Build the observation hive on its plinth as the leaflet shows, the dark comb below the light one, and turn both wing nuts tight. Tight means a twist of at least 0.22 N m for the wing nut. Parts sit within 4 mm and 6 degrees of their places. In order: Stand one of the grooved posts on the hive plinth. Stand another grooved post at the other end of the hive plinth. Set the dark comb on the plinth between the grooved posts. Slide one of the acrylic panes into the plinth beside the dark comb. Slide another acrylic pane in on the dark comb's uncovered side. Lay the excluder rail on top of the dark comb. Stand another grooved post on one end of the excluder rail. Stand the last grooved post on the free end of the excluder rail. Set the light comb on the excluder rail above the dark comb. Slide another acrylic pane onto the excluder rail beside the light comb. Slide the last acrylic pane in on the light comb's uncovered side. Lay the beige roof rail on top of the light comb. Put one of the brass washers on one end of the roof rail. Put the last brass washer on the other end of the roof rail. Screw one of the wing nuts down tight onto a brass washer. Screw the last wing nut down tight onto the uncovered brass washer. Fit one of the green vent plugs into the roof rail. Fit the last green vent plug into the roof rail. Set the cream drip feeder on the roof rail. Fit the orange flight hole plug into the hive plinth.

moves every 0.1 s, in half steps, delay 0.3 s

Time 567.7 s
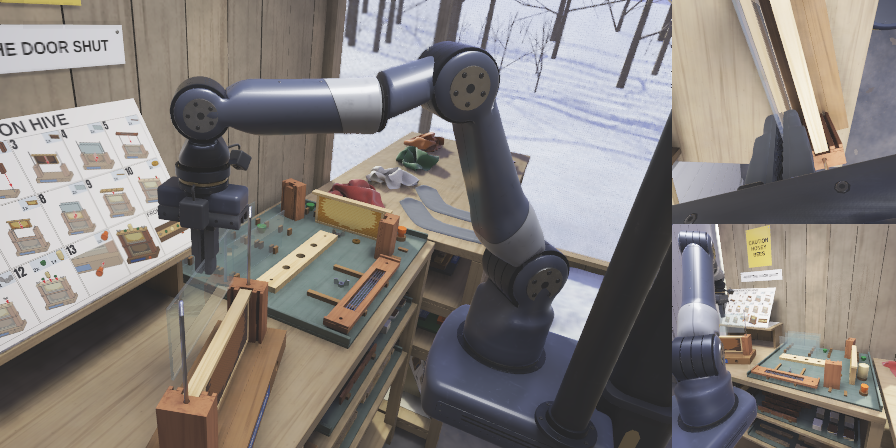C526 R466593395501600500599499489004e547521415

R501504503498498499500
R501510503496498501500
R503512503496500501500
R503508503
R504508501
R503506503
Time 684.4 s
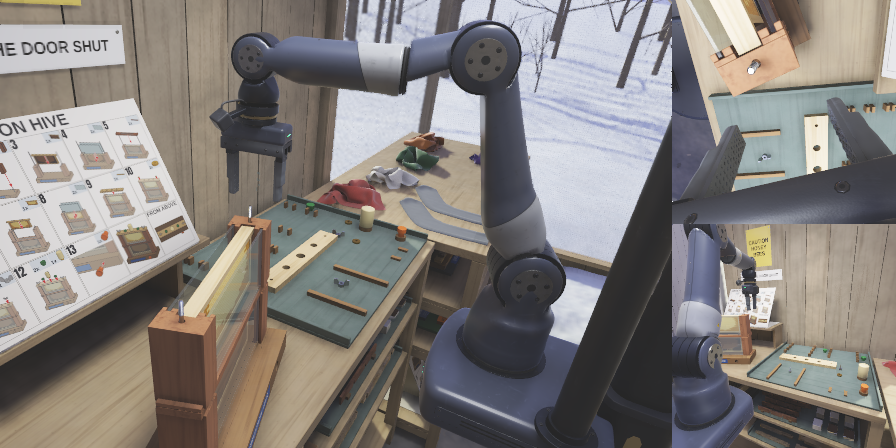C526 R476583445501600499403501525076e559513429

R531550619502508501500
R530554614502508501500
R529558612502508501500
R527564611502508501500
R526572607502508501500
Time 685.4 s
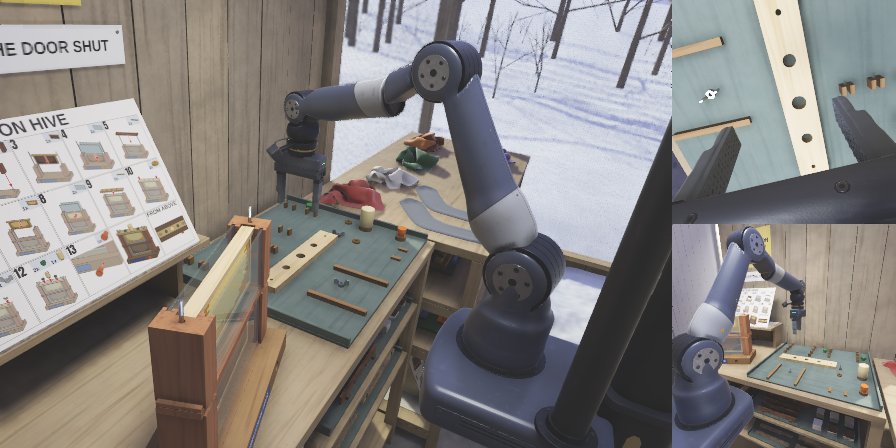C526 R492615506500600499408501539080e553523456

R505578517502504501500
R502552507
R502524501
hold
hold
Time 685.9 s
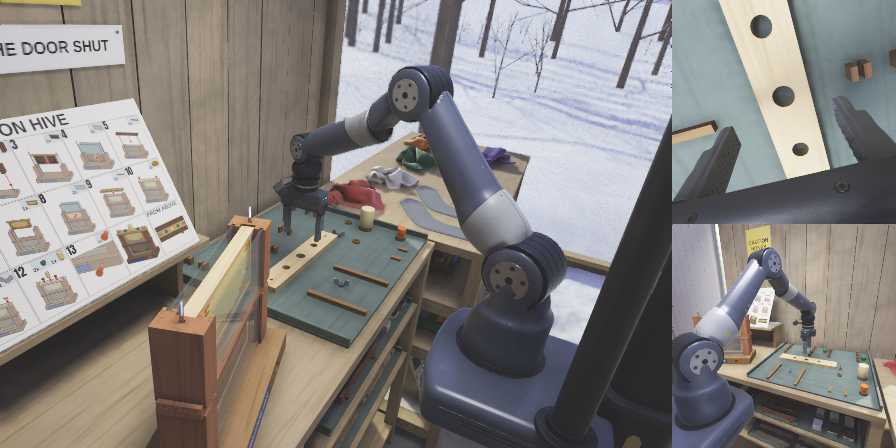C526 R494641518500600499410501543080e546535469

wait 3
R501500498
R501500496
R501498496
hold
hold
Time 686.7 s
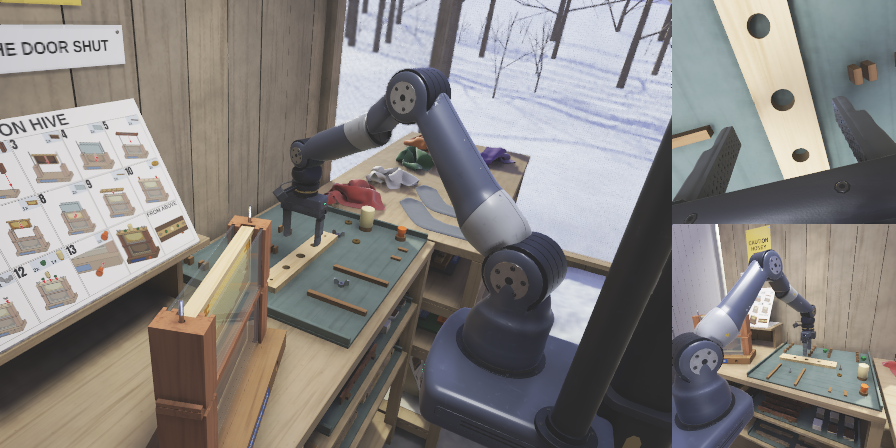C526 R494643518500600499410501543080e545536470

hold
R502516501
R502536501
R503554499
R503560499
R503550499
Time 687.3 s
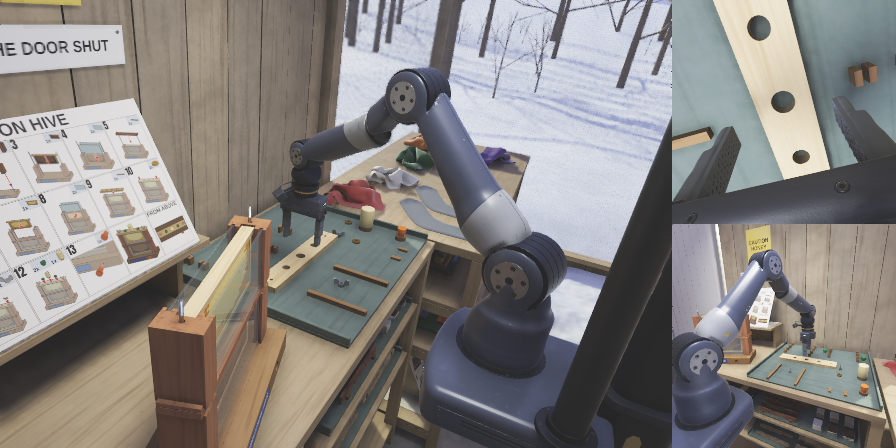C526 R494644517500600499410500543080e545537470

R503530499
hold
R501502498
R500498500
R502498501500500500460
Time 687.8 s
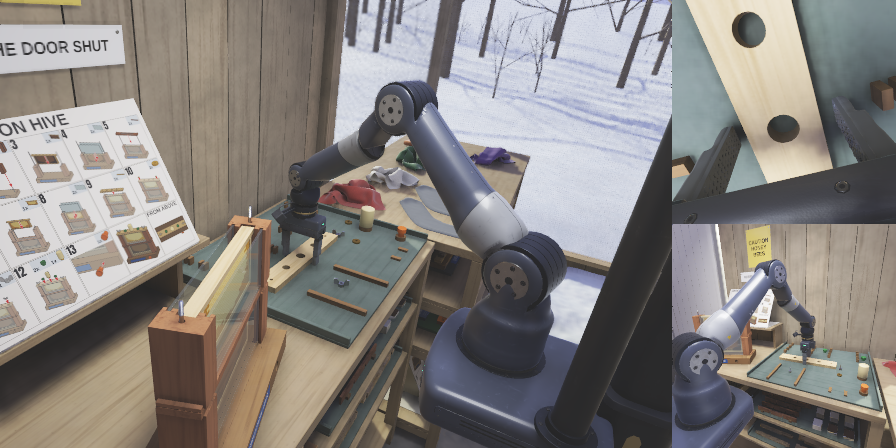C526 R494657517500600499410501543080e541543474

R503498499500502500460
R503498499500502500460
R501498498500500500460
R500498500500500500460
R502498501500500500490
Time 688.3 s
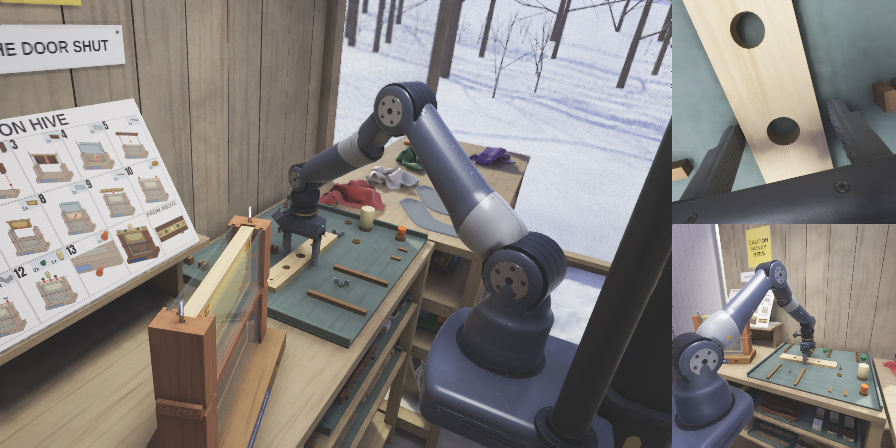C526 R494658517500600499410501544067e541543474

R503498499500500500490
R503498499500500500490
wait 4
R500482500
R501458498
R503428497500498500500
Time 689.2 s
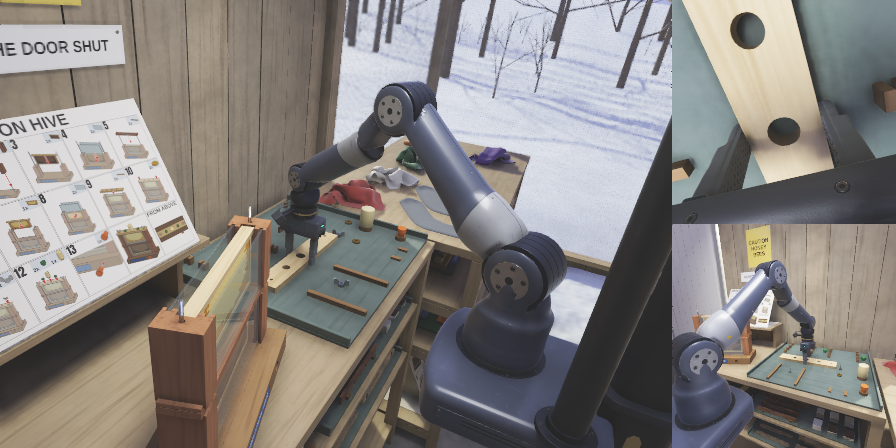C526 R494658517501600499410501544058e541543474

R503402497500496500500
R504386489500496500500
R505378479500496500500
R507380467500496500500
R508384454500494500500
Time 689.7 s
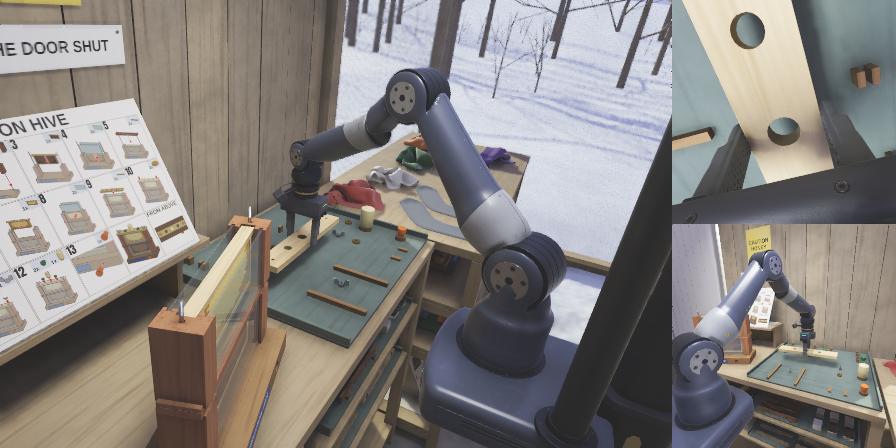C526 R494640517501600499409501542058e545536470

R512388441500494500500
R516396431500494500500
R515406421498494499500
R516414410498496499500
R519422403498496499500
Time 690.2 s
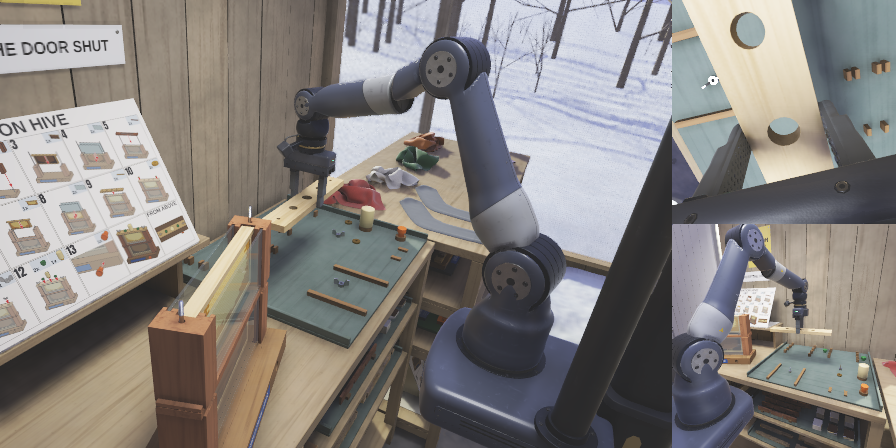C526 R496608505500600500407500538058e556521456

R519426397498494499500
R517432396500494500500
R514436393500494500500
R507442390498494499500
R499448387498492499500
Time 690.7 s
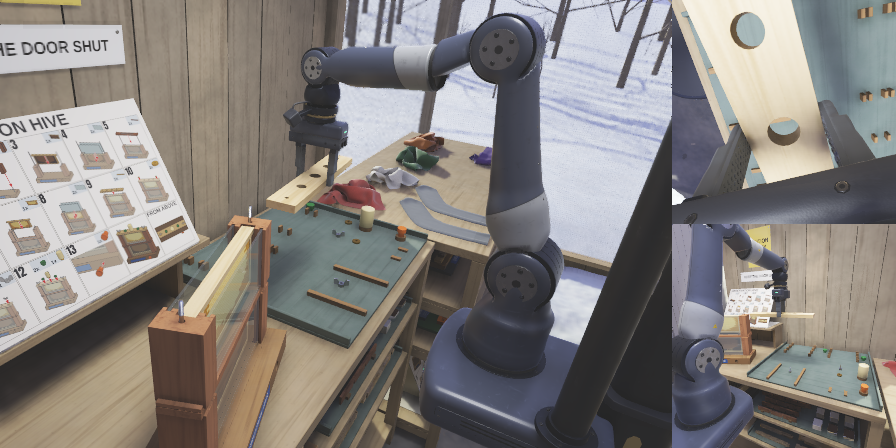C526 R501586479500600500406500533058e570510439

R488454383498492499500
R480462383498492499500
R467474383498492499500
R455482385497492501500
R444494387497490501500
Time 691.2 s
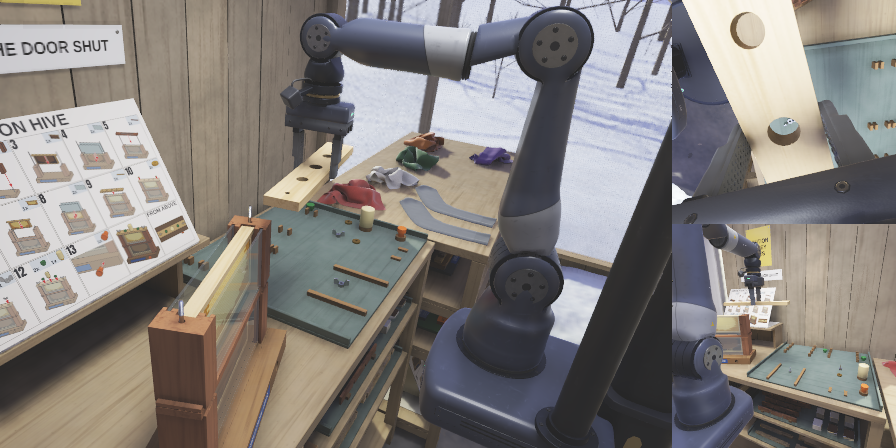C526 R500572449501600500404501527058e582507428

R439502390498490499500
R434508392498492499500
R433512396499492502500
R437514402499490502500
R444514413497492501500
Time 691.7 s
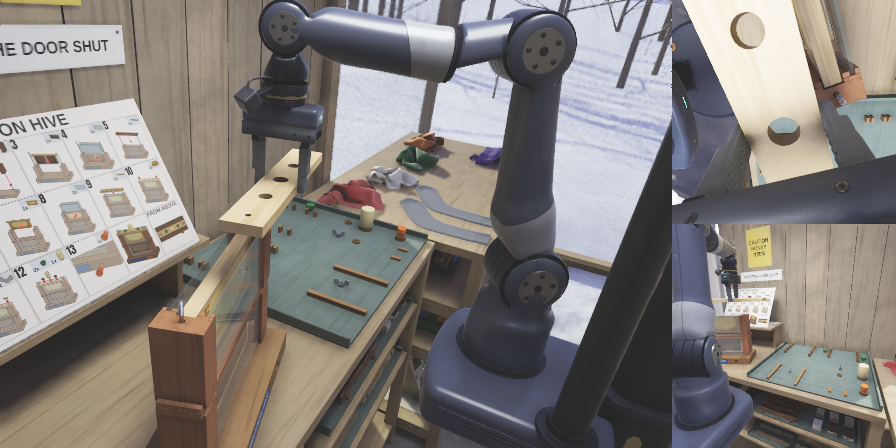C526 R487569418501600500402501519058e573508423

R459516437497494501500
R475516462
R489520483
R497524497
R502516501500498500500
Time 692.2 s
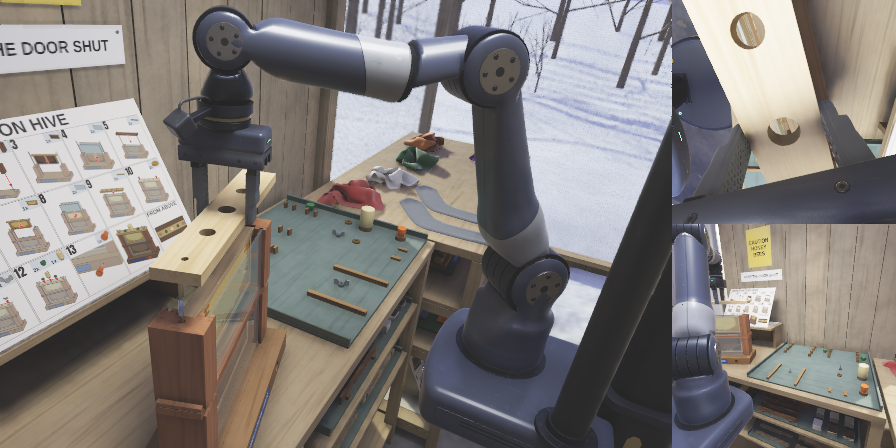C526 R472573395501600500401501511058e555515415

hold
R502500501
hold
hold
hold
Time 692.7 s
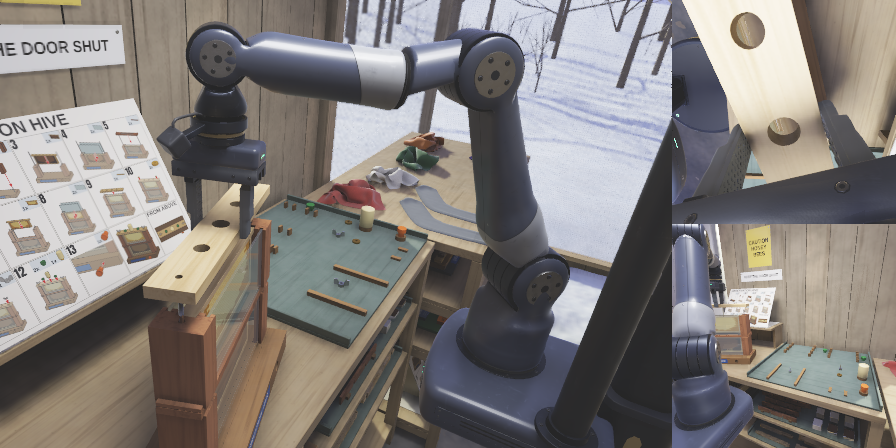C526 R471577394501600500401501511058e553516414

R503496503
R504496506
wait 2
R502498501
hold
R502502501
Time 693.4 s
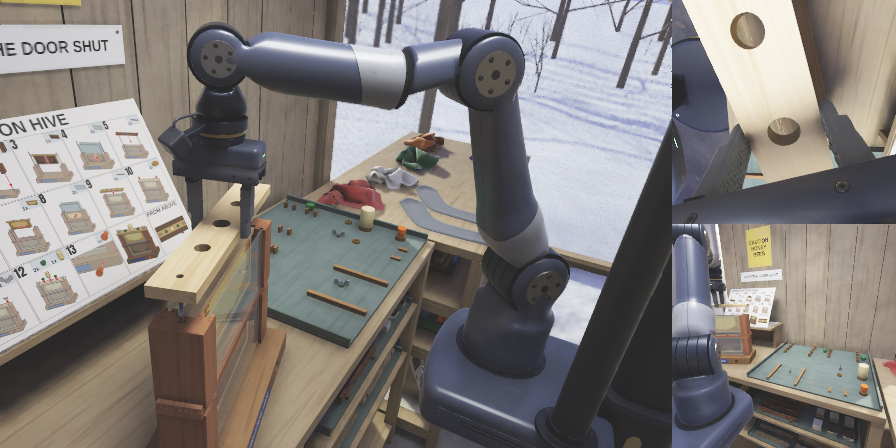C526 R471577395501600500401501511058e554516414

R504506501
R504510501500502500500
R504510501
R504510501
R501508503
R501508503
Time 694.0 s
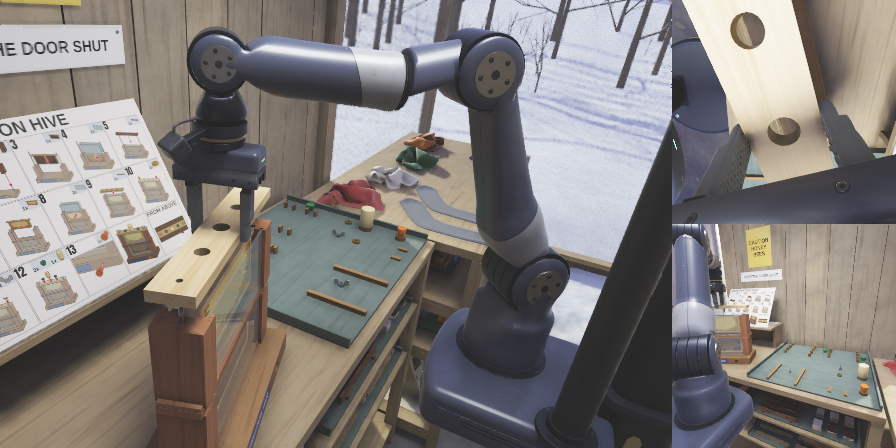C526 R471579394501600500401501511058e553516414

R503510503
R504506501
hold
R502498501
hold
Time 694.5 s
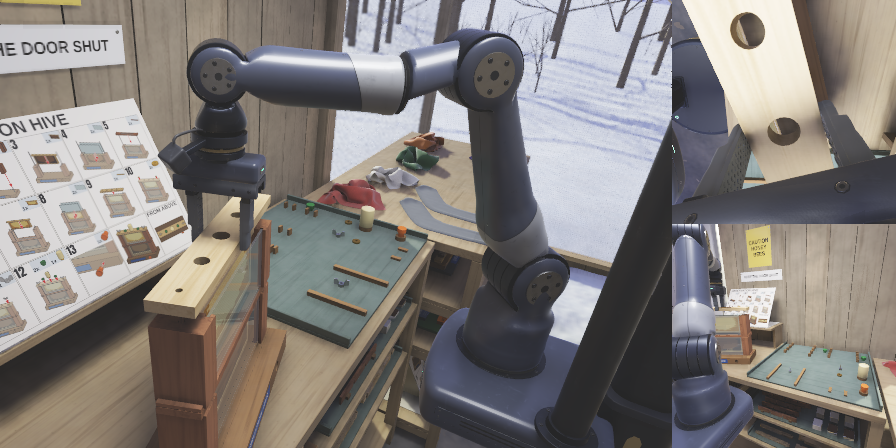C526 R471582394501600500401501512058e553516414

hold
R503516503
R503530503
R501528503
R501518503
R503508503
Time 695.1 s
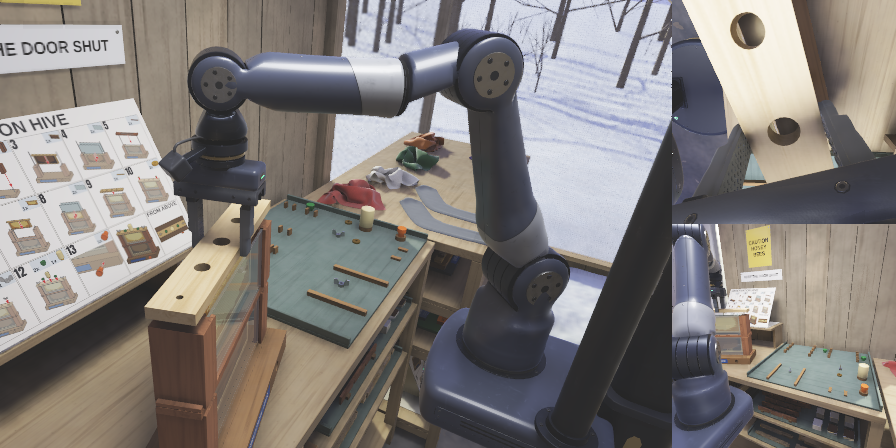C526 R471585394501600500401501512058e553516414

R504502501500500500515
hold
hold
hold
hold
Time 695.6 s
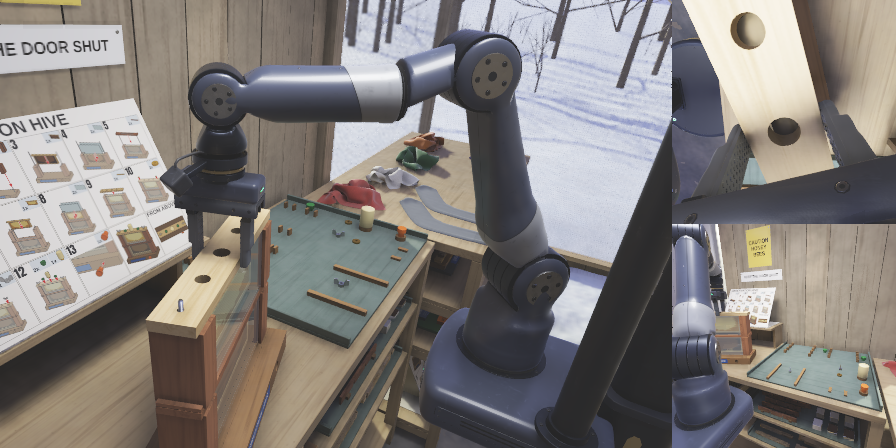C526 R471589394501600500401501512063e553517414

hold
R501480503
R501460503
R503454503
R507458505
R517472519500510500500
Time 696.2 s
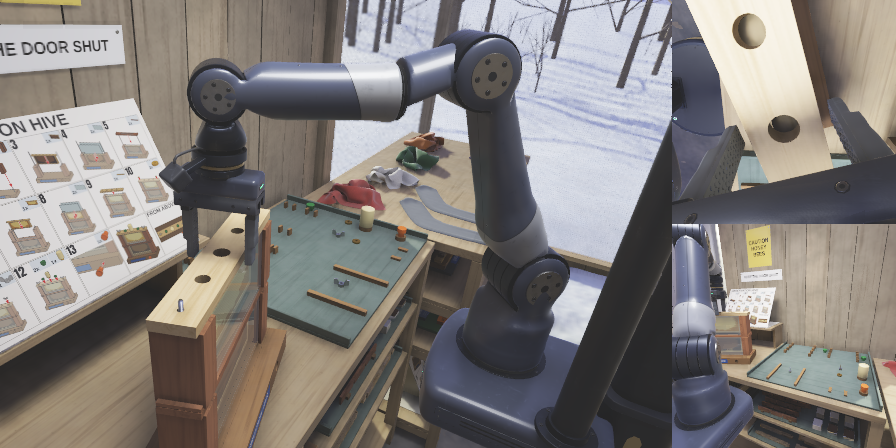C526 R471586394501600500401501512073e553517414

R529486538500524500468
R550496564500540500500
R568502585500552500500
R577506595500558500500
R580508600502562501500
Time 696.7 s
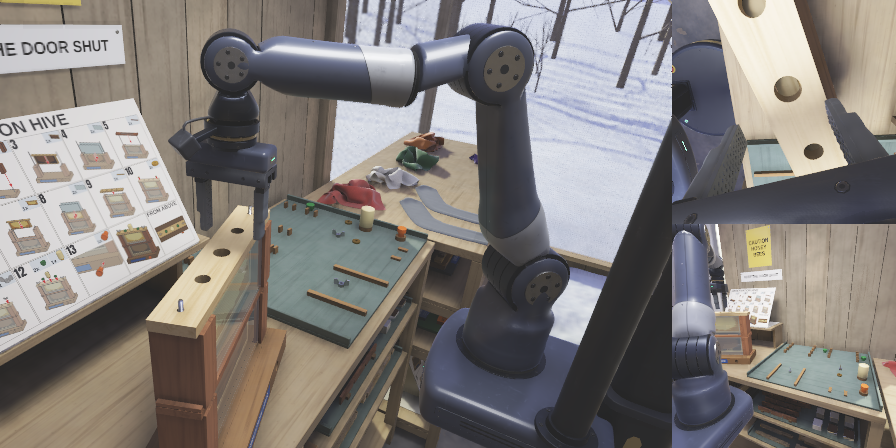C526 R476579400501600500403501524064e557514416

R581508602502564501500
R581508602500564500500
R581508602501564498500
R579510602501564498500
R578516605501564498500
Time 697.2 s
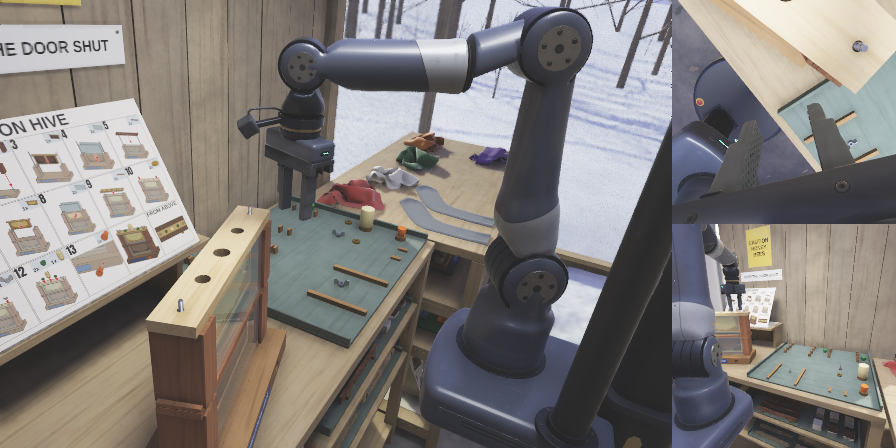C526 R497581427500600500432500573041e578507424

R571522607503564499500
R561530610503564499500
R552538613503562499500
R541546614501558498500
R531554612500556500500
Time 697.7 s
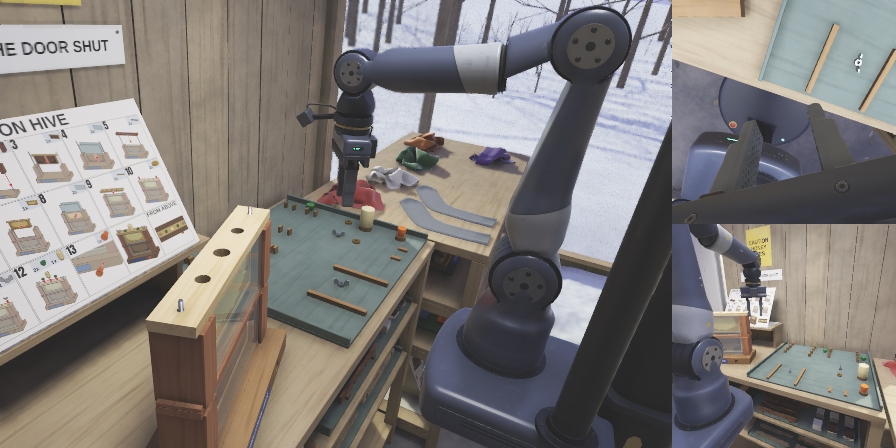C526 R517586455500600499487501599041e593506425

R521562615502556501500
R515564613503552499500
R512566612503550499500
R510568611503552499500
R508570611503552499500
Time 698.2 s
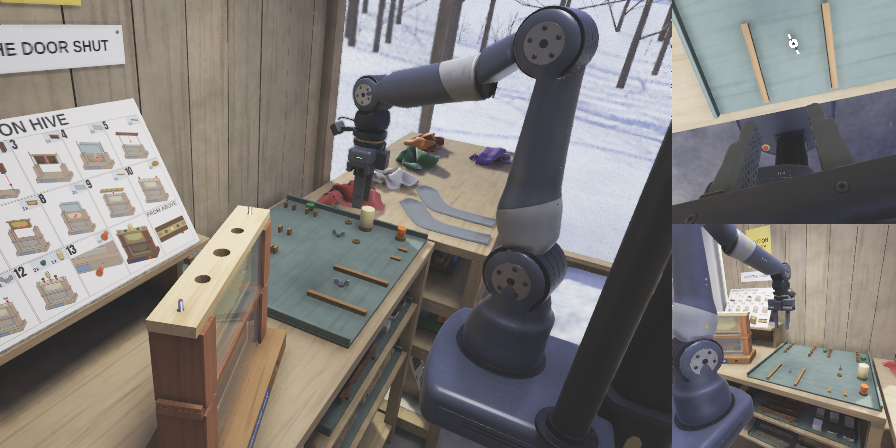C526 R527600486500600499541501591041e585507432

R509570613502552501500
R510570611502550501500
R510570611502550501500
R507572613502552501500
R507570606502550501500
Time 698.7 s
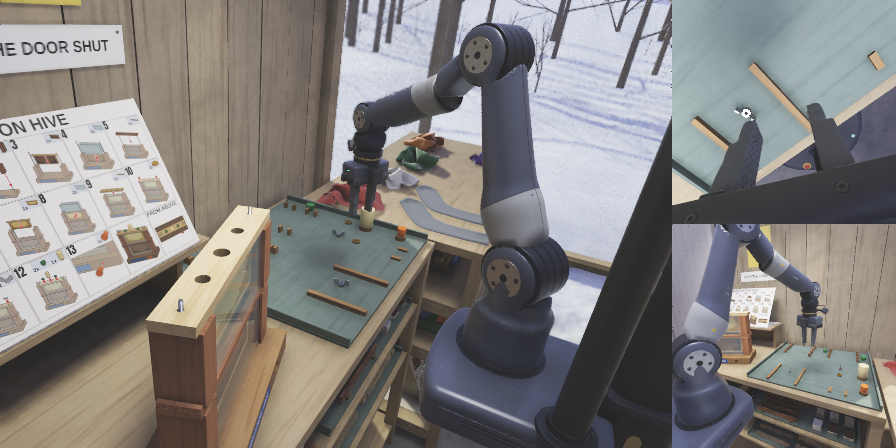C526 R530619516501600499580500561041e572514455

R509572601502546501500
R508566587502540501500
R504554563503528499500
R502540537503516499500
R499522515
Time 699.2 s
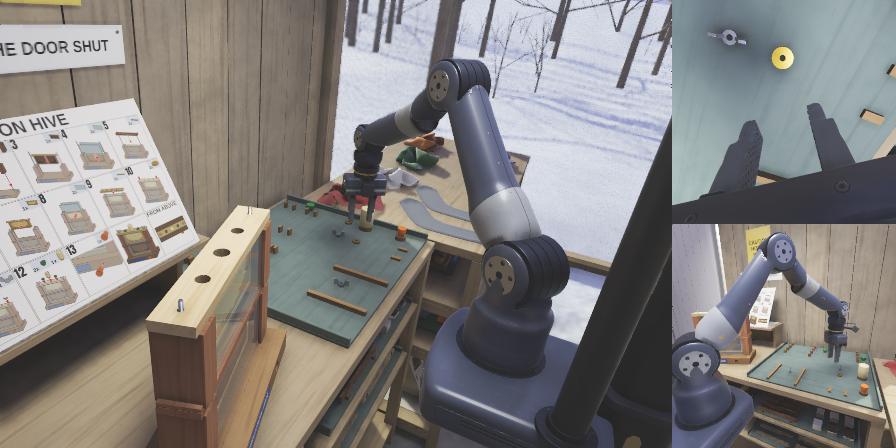C526 R532638544500600499598500518041e565531480

hold
R500498500500500500500
hold
hold
hold
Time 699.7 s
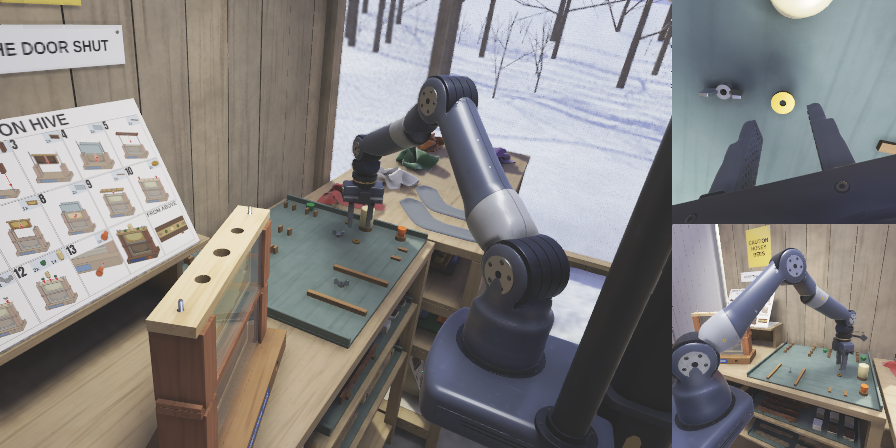C526 R533645551501600500600499507041e564540488

hold
R499500496
hold
R499498496
hold
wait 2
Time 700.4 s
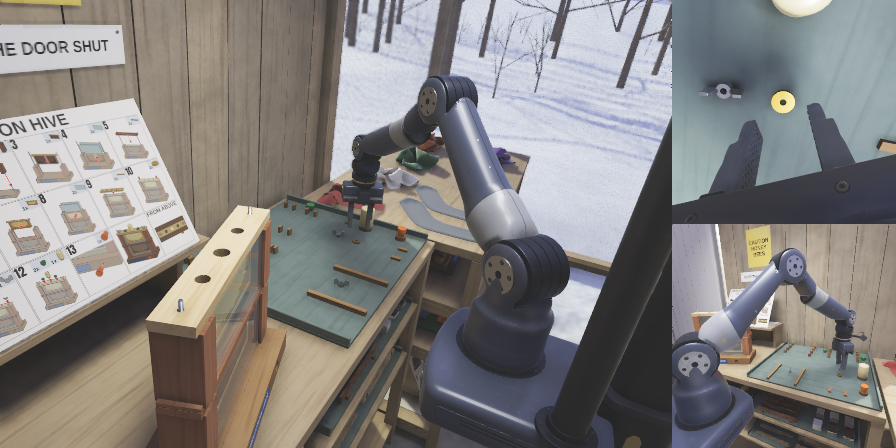C526 R533646551501600499600499507041e564540488

R500514500
R500530500
R501546498
R501550498
R501540498
R500524500
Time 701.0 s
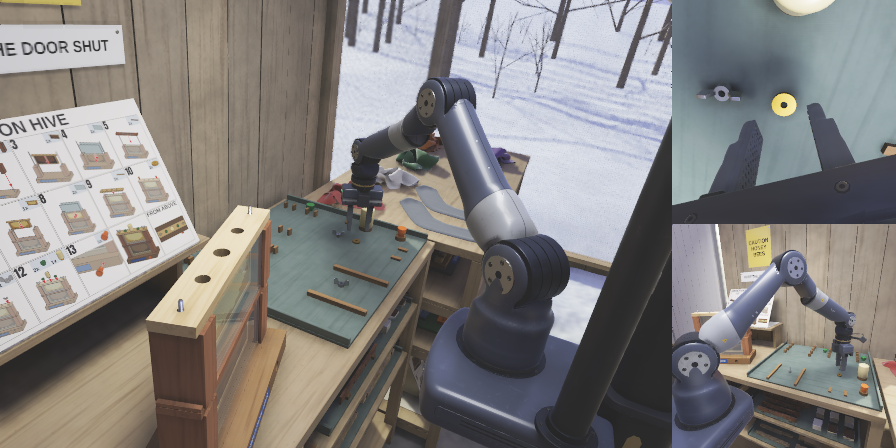C526 R532649551501600499600499507041e563542489

hold
R503500499
R503498499499500502460
hold
hold
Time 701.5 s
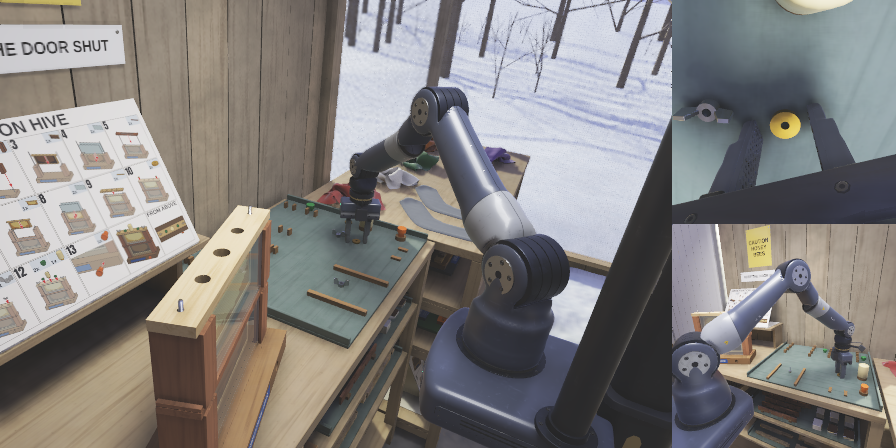C526 R532658551501600499600499507041e561546492

hold
hold
hold
hold
hold
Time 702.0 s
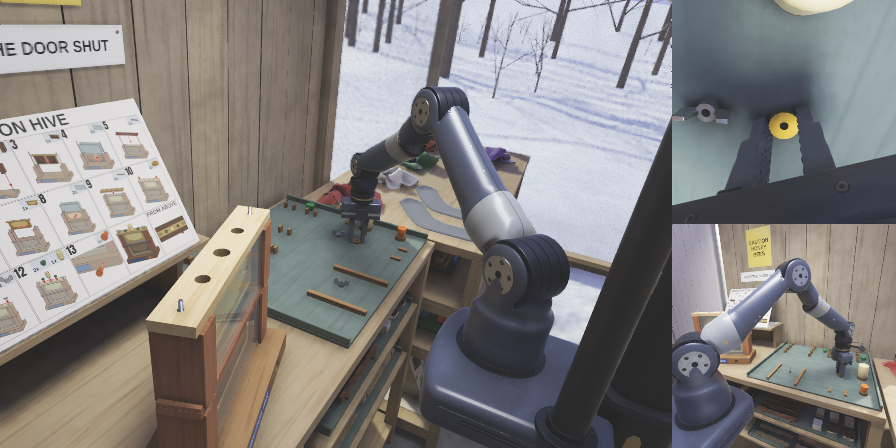C526 R532658551500600499600500507023e562546492

R501482498
R499466496
R497462490
R492464480500498500500
R481454457500496500500
R471444433500494500500
R463434413500492500500
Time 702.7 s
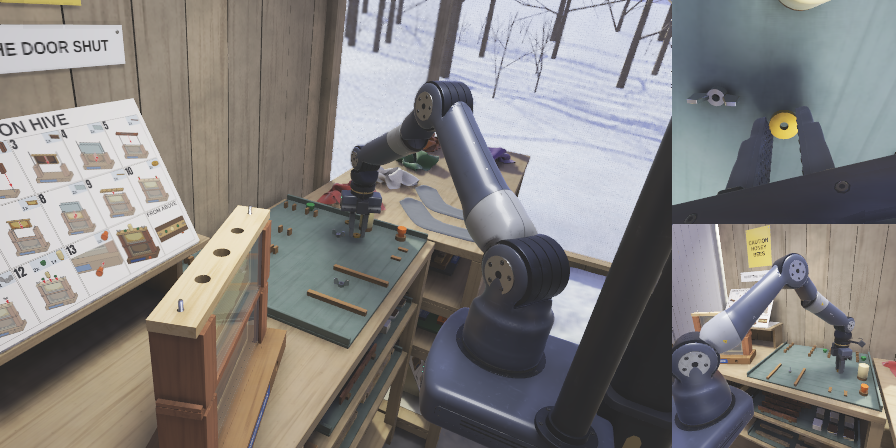C526 R532652550500600499600500507023e562543490

R456430402500492500500
R455428399500492500500
R455430399498492499500
R455430399498492499500
R455430399498492499500
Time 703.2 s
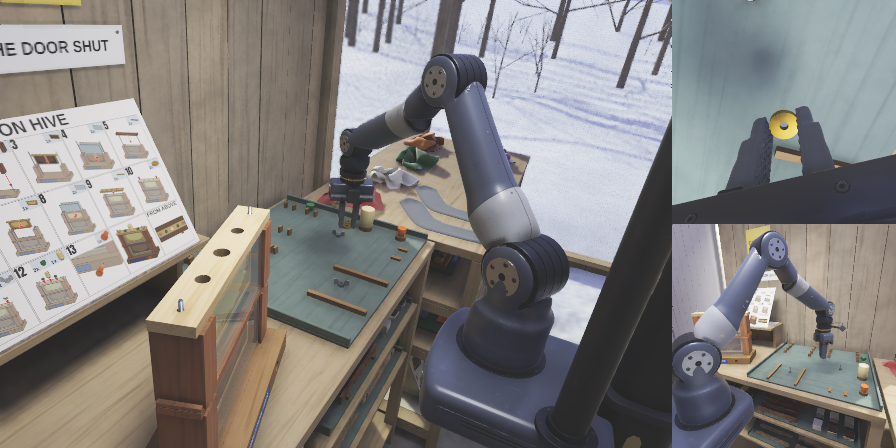C526 R522635529500600500599500514023e561529474

R453428397498492499500
R453428397498494499500
R455430399497494501500
R452430401499492502500
R453430399500492500500
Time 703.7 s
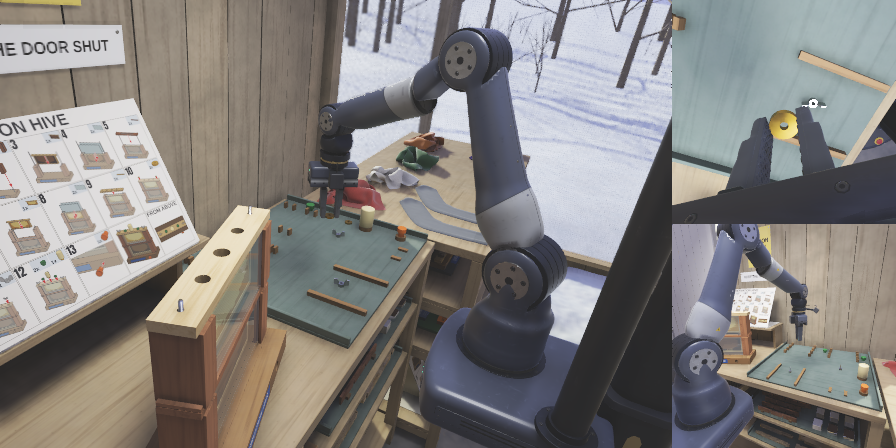C526 R509616501501600500598499521023e563517454

R453430399498492499500
R452430401497492501500
R453428399497492501500
R453428399498492499500
R454430401500492500500
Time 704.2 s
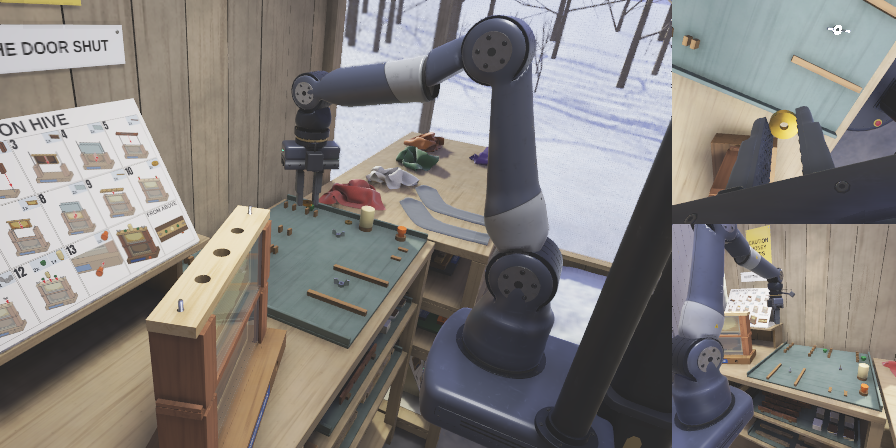C526 R496597474501600500596499528023e567511439

R453430399500492500500
R454434401498492499500
R456440408497492501500
R463448419497494501500
R474466442498496499500
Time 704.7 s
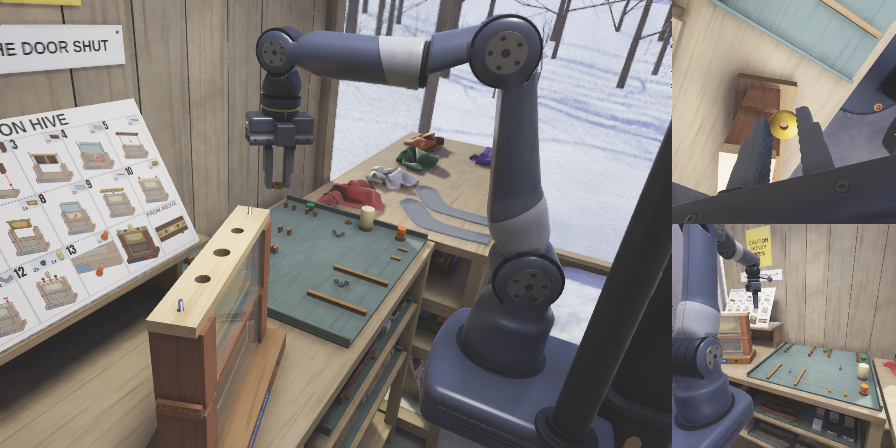C526 R483577446501600500593499536023e566511430

R485488465500496500500
R495508485
R501520496
R502516501
hold
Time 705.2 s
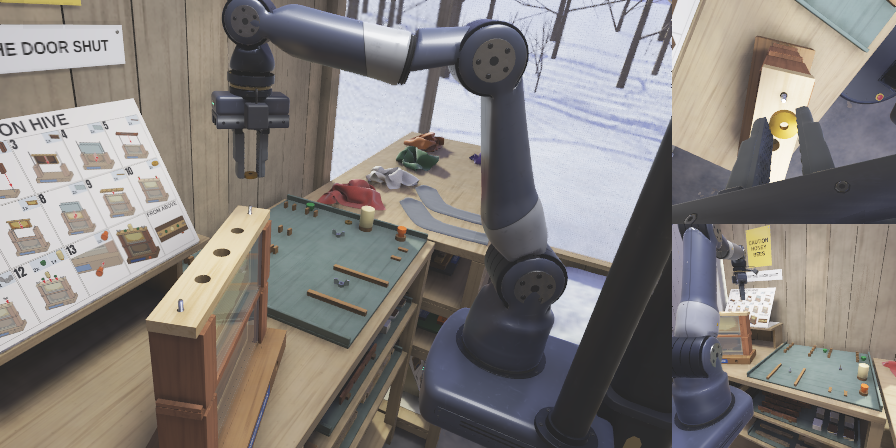C526 R475569429501600500592499540023e559513426

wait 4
R503498503
R502498505
hold
hold
hold
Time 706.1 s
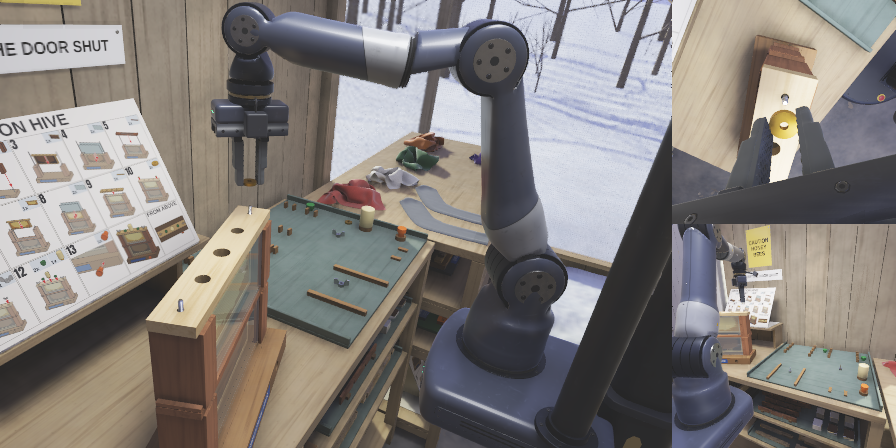C526 R475571429501600500592499540023e559513425

R504508499
R504520499
R504530501
R504534501
R502530501
R502522501
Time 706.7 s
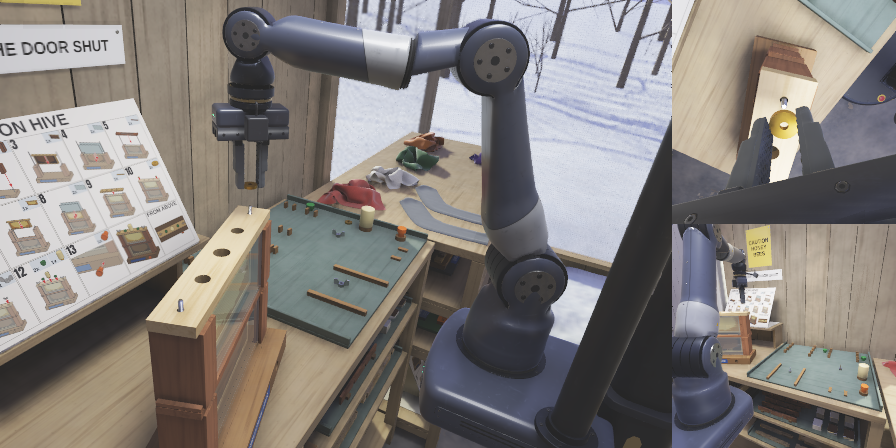C526 R475574429501600500592499540023e559513425

R502514501
R502508501
R502508501
R504506501
R504504501
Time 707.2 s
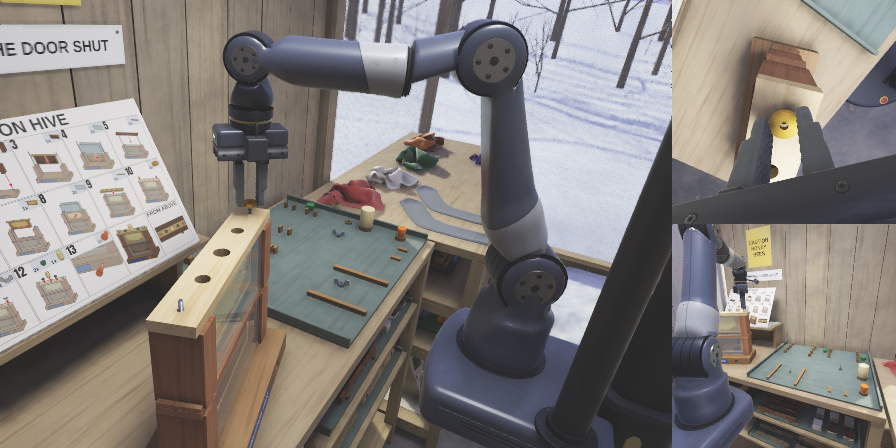C526 R475581429501600500592499540023e559513425

hold
hold
hold
R501502503
R501508503
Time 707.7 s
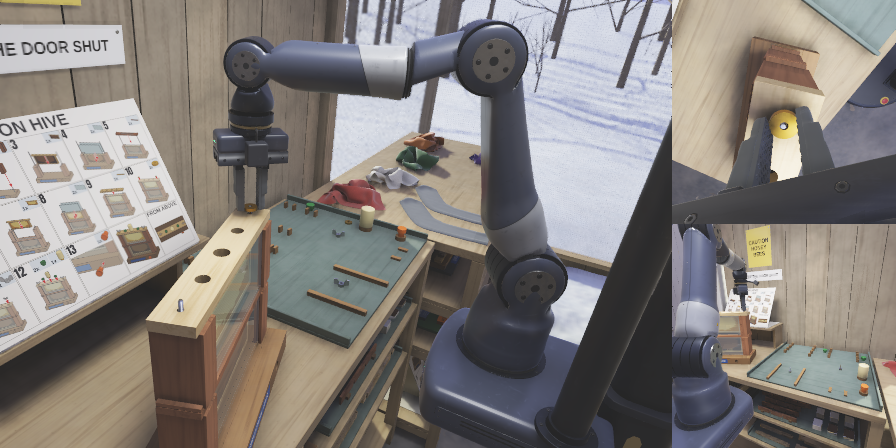C526 R475583429501600500592499540023e559513425

R502512501
R502510501
hold
R501502503500500500513
hold
hold
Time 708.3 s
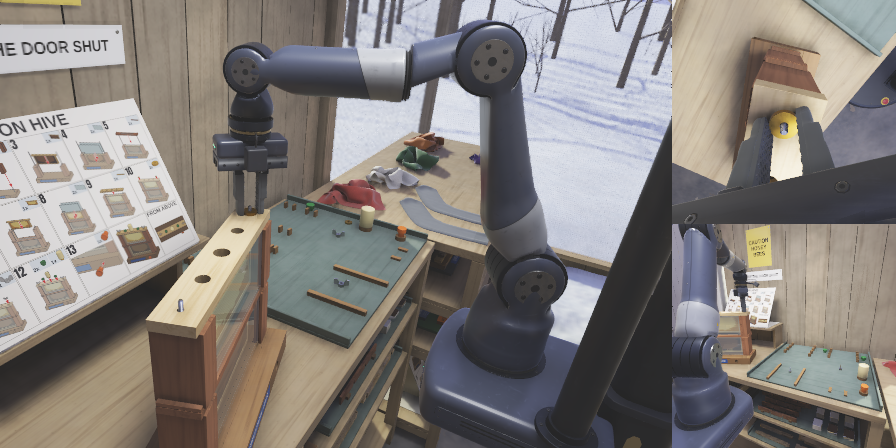C526 R475585429501600500592499540023e558513426

hold
hold
hold
R502484501
R502466501
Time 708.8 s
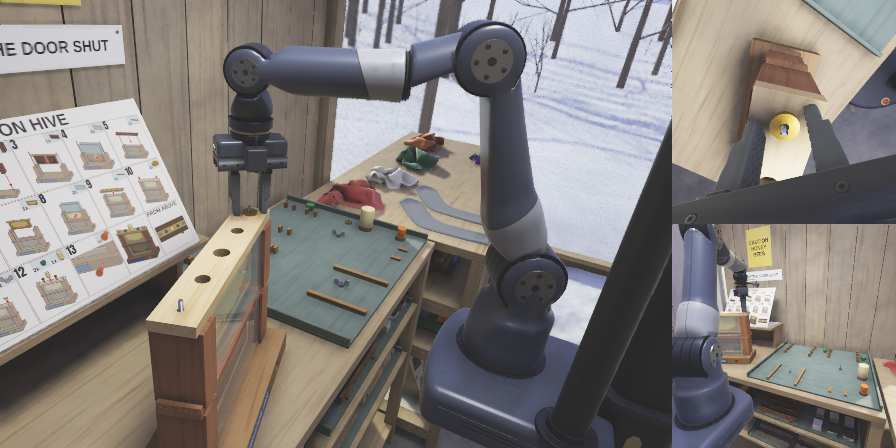C526 R475585430501600500592499540035e558513426

R504460501
R504464506
R510478525
R519492549500500500504
R527502579500502500500
R537506602
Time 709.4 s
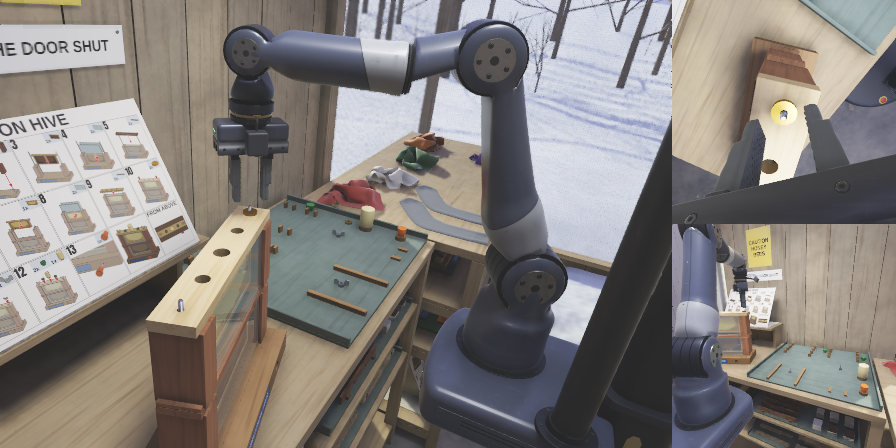C526 R475578430501600500592499540036e559513426

R541510614500502500500
R542512616500502500500
R541514618500502500500
R543514619
R541516618502502501500
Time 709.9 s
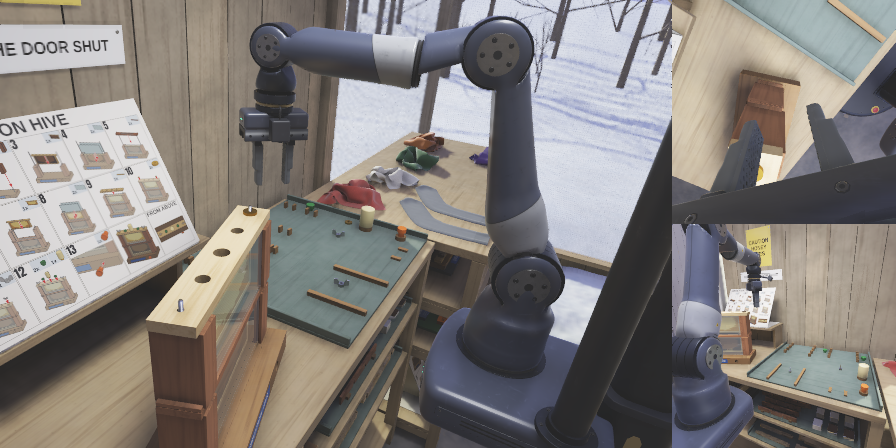C526 R483578452501600499592499539040e564511432

R541518618
R540522616
R541526618501502498500
R541530614
R539532613502502501500
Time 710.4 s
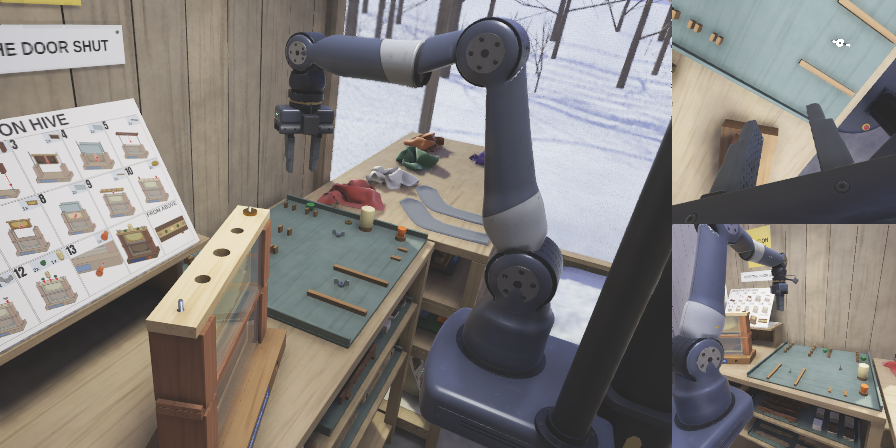C526 R494583484500600499593500538040e566512442

R539534613
R540538611502502501500
R538542611
R538544611
R538546609
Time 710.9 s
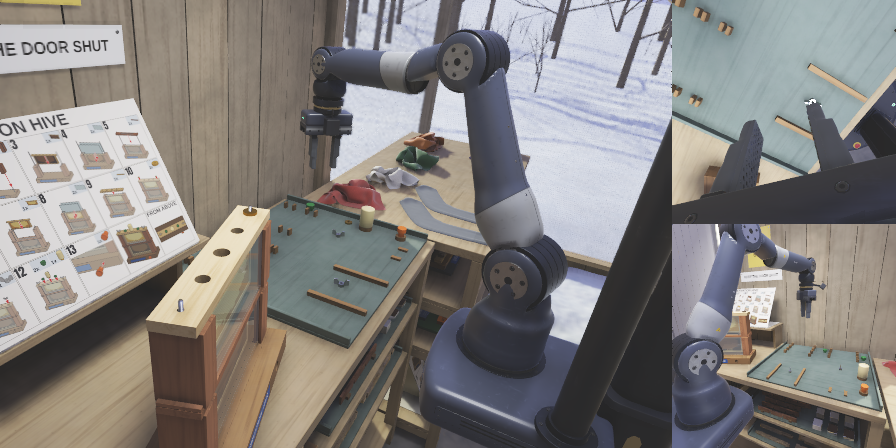C526 R505591516500600499593500536040e563518457

R539548607502502501500
R538550604
R536556604503502499500
R533562600
R531570593500502500500
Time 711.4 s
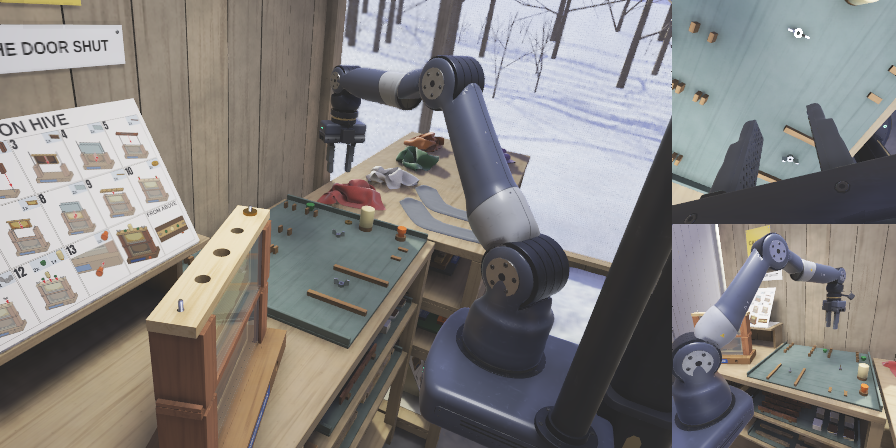C526 R515604547500600499594500535040e561531477

R530582585
R525594574502502501500
R519598555
R512594534
R505572517
